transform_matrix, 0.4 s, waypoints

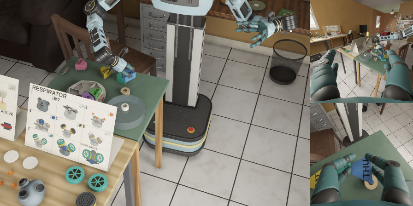R 360 -194 108, -53 36 -77, 56 83 0, 19, tips 19 -20 129, 19 15 127, -19 30 131, -19 -31 131. L 290 351 391, 58 -81 -7, -81 -58 -2, 112, tips 19 66 131, 19 -66 131, -19 -66 131, -19 66 131. Base. Camera 1819 371 1451, -67 -20 -71, -28 96 0
right matrix: -0.639 0.562 -0.526 0.360 0.433 0.827 0.358 -0.194 0.636 0.001 -0.771 0.108; gripper: 0.019; thumb: 0.019 -0.020 0.129; index: 0.019 0.015 0.127; middle: -0.019 0.030 0.131; ring: -0.019 -0.031 0.131
left matrix: 0.023 -0.814 0.580 0.290 -0.068 -0.580 -0.812 0.351 0.997 -0.021 -0.069 0.391; gripper: 0.112; thumb: 0.019 0.066 0.131; index: 0.019 -0.066 0.131; middle: -0.019 -0.066 0.131; ring: -0.019 0.066 0.131
base: 0.000 0.000 0.000

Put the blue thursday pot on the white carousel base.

right matrix: -0.066 0.997 -0.049 0.429 0.762 0.082 0.642 -0.290 0.644 0.005 -0.765 0.116; gripper: 0.018; thumb: 0.019 -0.019 0.129; index: 0.019 0.014 0.127; middle: -0.019 0.015 0.127; ring: -0.019 -0.015 0.127
left matrix: 0.023 -0.814 0.580 0.290 -0.069 -0.580 -0.811 0.350 0.997 -0.022 -0.070 0.391
